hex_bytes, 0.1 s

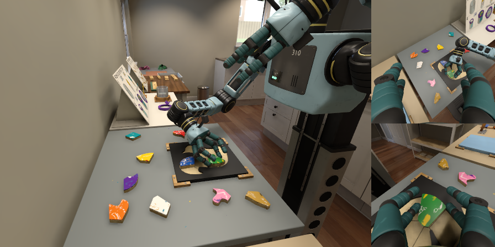R 107 375 560, 62 53 -58, -69 0 -73, 50, tips 19 -33 131, 19 33 131, -19 33 131, -19 -34 131. L 122 55 426, -63 73 26, 42 3 91, 112, tips 19 66 131, 19 -66 131, -19 -66 131, -19 66 131. Base. Camera 422, 0 41 91, 100 -1 0

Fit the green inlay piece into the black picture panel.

7EF80080E8008008008DF800800800800800800800800800800800800800800800800800800000800800800800800800800800800800800800800800800
